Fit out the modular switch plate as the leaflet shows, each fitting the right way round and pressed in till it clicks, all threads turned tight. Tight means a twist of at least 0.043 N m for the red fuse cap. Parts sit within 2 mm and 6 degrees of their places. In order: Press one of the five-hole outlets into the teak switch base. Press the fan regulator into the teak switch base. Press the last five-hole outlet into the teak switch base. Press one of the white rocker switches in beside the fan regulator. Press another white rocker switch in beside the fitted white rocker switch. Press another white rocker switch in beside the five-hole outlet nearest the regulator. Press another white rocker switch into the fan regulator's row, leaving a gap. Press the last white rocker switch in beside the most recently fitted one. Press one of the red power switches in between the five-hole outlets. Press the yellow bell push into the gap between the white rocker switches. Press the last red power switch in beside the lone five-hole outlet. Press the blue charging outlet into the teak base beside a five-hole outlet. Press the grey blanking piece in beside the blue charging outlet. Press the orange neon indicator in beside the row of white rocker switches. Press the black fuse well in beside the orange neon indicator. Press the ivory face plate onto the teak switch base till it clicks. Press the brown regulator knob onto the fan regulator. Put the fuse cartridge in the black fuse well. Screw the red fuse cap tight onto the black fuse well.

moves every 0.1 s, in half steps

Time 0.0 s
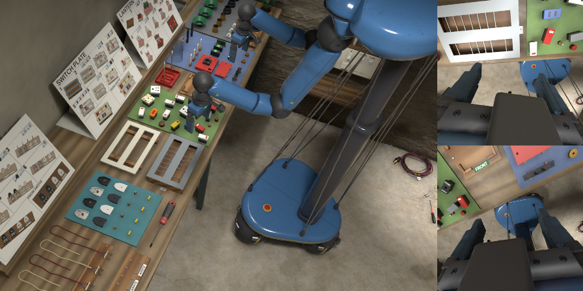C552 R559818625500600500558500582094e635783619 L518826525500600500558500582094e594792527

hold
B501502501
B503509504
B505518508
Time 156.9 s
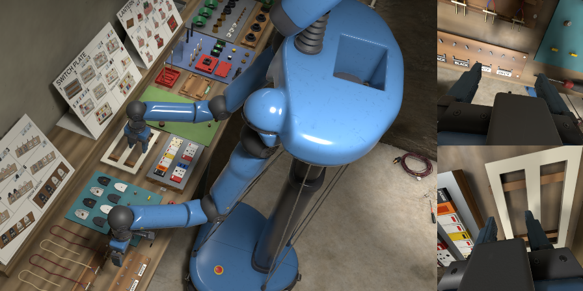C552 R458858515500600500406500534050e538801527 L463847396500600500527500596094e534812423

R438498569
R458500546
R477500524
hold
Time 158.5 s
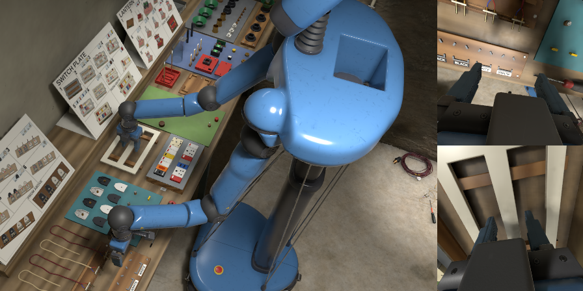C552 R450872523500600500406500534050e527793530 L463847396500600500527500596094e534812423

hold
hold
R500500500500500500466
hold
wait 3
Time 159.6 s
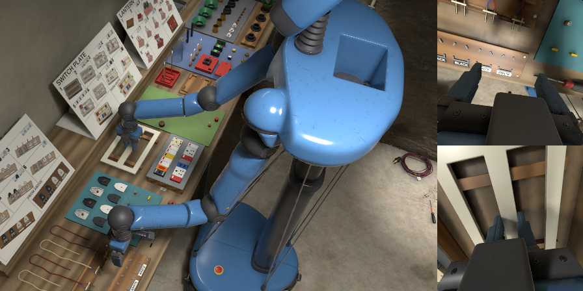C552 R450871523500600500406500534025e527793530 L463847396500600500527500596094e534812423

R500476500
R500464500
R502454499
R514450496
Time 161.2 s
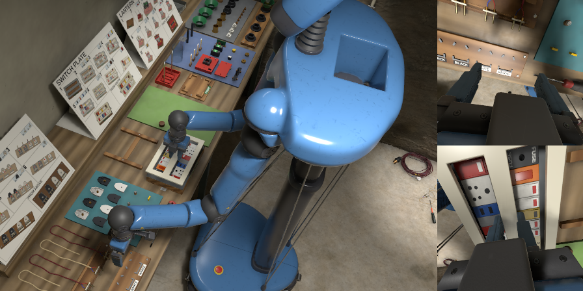C552 R499860506500600500406500534025e573815531 L463847396500600500527500596094e534812423

R507506496
hold
hold
hold
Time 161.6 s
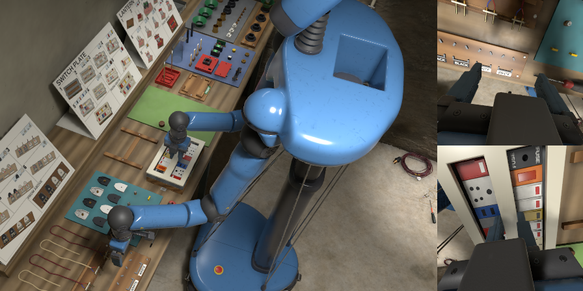C552 R499860506500600500406500534025e574815531 L463847396500600500527500596094e534812423

R500502500
R500506500
R500508500
R501506502
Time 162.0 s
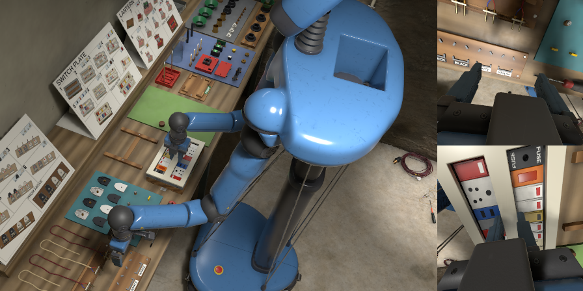C552 R499862506500600500406500534025e574815531 L463847396500600500527500596094e534812423

R501506502
R500506500
hold
hold
hold
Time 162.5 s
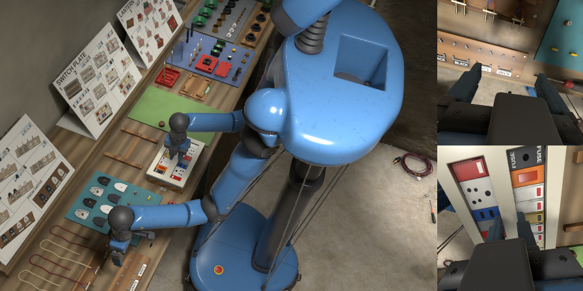C552 R499863506499600500406500534025e574815531 L463847396500600500527500596094e534812423

R500502500502500499510
R500502500502500499506
hold
hold
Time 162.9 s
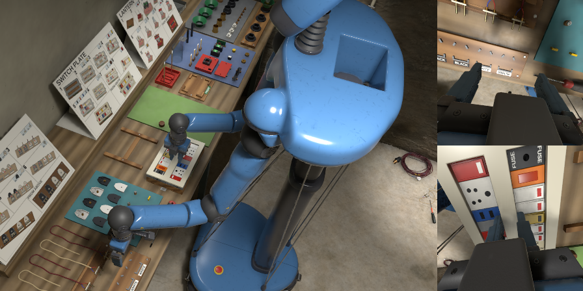C552 R499863506500600500406500534031e574815531 L463847396500600500527500596094e534812423

hold
hold
R500494500
R500484500
R500484500
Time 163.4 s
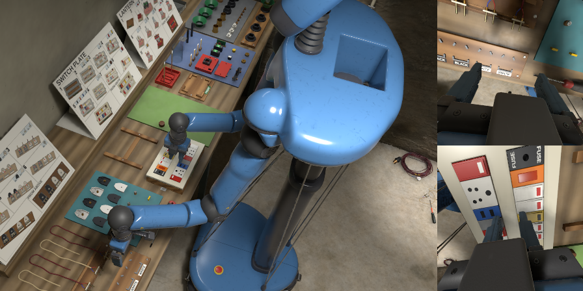C552 R499861506500600500406500534031e574815531 L463847396500600500527500596094e534812423

R501492502
hold
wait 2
R500498500500500500469
hold
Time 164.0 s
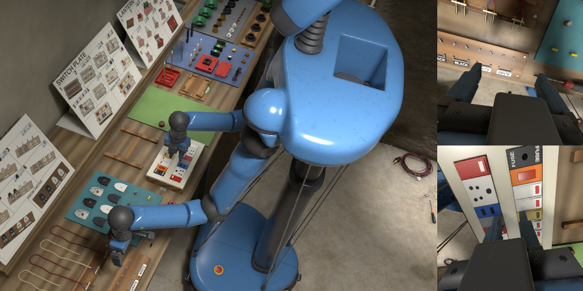C552 R499860506500600500406500534031e574815531 L463847396500600500527500596094e534812423

hold
R502500499
hold
R500500500
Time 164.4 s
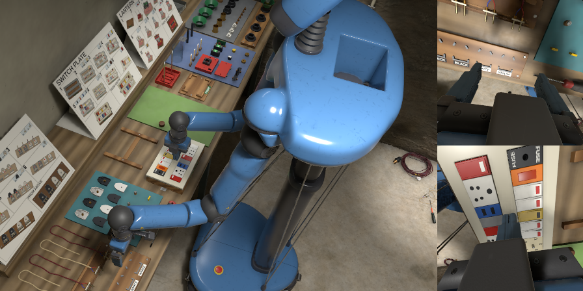C552 R499860506500600500406500534000e574815531 L463847396500600500527500596094e534812423

hold
hold
R501500502
R503502505
R503506505
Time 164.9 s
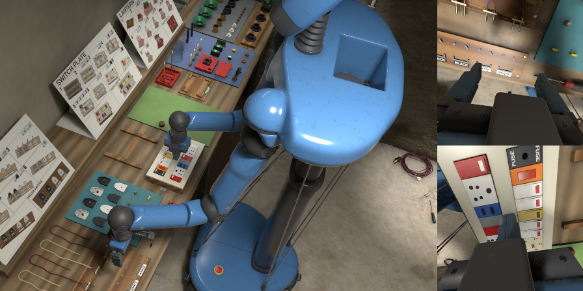C552 R499861506500600500406500534000e574815531 L463847396500600500527500596094e534812423

R502508503
R501508502
R500508500
R500508500
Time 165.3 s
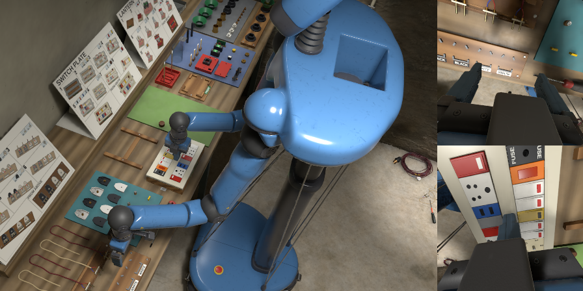C552 R499862507500600500406500534000e575815531 L463847396500600500527500596094e534812423

R500508500
R500508500
R500508500
R500508500
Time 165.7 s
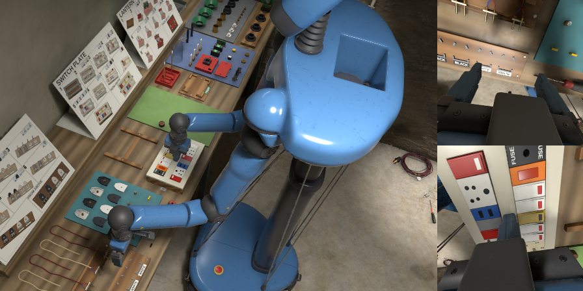C552 R499864507500600500406500534000e575815532 L463847396500600500527500596094e534812423

R500512500
R500516500
R500518500
R501522502
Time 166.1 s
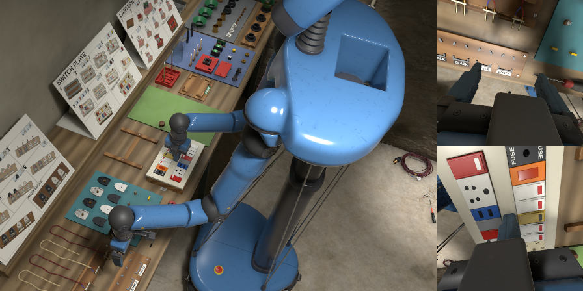C552 R499864507500600500406500534000e574815531 L463847396500600500527500596094e535812423

R497500499
R498500501
hold
hold
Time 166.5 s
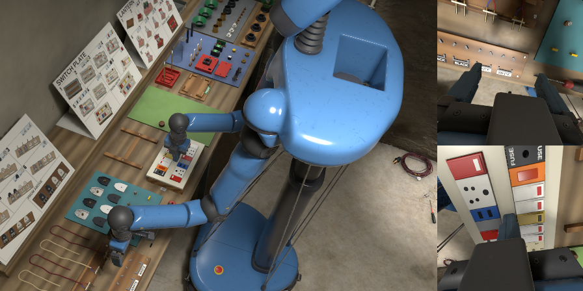C552 R499864507500600500406500534000e574815531 L463848396500600500527500596094e534812423

hold
hold
R503498501
R503482501
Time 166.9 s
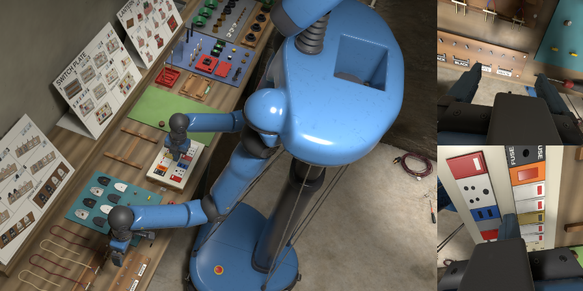C552 R499864507500600500406500534000e575815532 L463847396500600500527500596094e534812423

R502466499
R500474500
R500490500
hold
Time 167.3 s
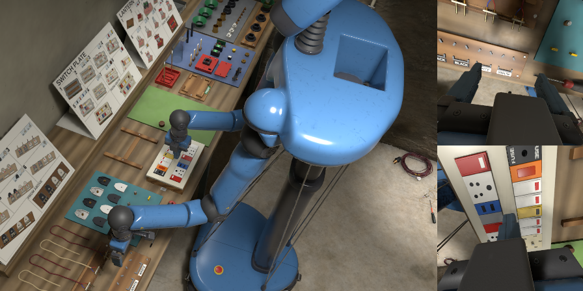C552 R500859507500600500406500534000e574815531 L463847396500600500527500596094e534812423

hold
R489496524500486500534
R480492551500470500500
R471492576500456500500
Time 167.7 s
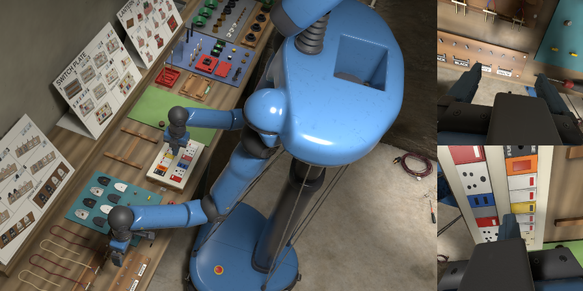C552 R497858512500600500403500523002e573815532 L463847396500600500527500596094e534812423

R464496595500448500500
R460500604500444500500
R460502604500442500500
R459500603501440502500
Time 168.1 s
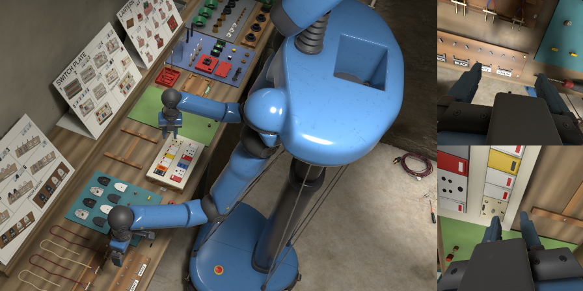C552 R490858531500600499401500487034e567814535 L463847396500600500527500596094e534812423

R461500602501442502500
R465506597503446501500
R467512586503452501500
R477526560500466500500
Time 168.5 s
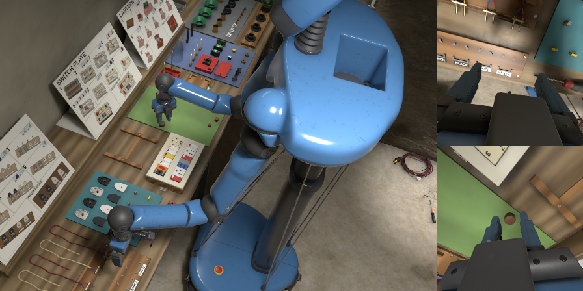C552 R481859555500600500417500444034e559811541 L463847396500600500527500596094e534812423

R485538536500480500500
R494534516
R499520503501498502500
hold
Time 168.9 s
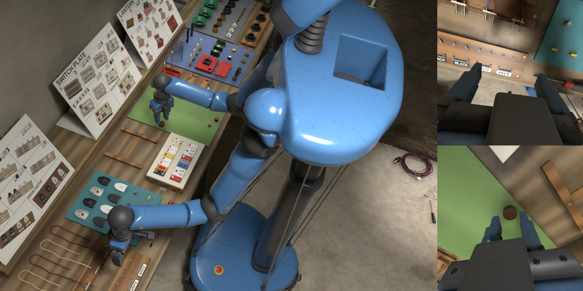C552 R479866560500600499423500436034e557810542 L463847396500600500527500596094e534812423

hold
hold
hold
R500508500
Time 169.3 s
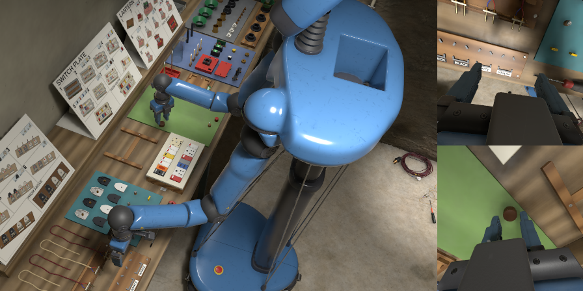C552 R479866560500600499423499436034e557811542 L463847396500600500527500596094e534812423

R501516502
R501522502
R501526502
R500520500
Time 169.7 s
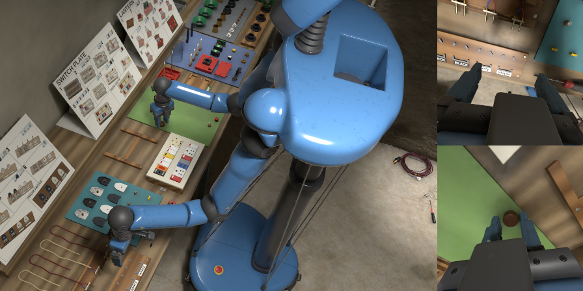C552 R479872560500600499423500436034e557811542 L463847396500600500527500596094e534812423

R500510500
hold
hold
R502500499500500500481
hold
